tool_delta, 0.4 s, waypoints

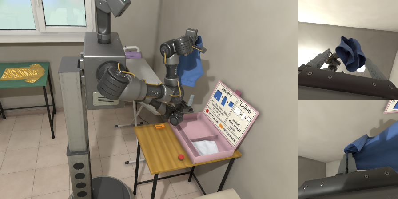R 275 308 1153, 46 3 89, -2 100 -3, 4. L 293 650 1167, 15 -99 8, -43 1 90, 110. Base. Camera 1049, 5 53 85, 100 -9 0

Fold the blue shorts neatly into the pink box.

R499500502500500500499 L502502500500500500500 B500500500
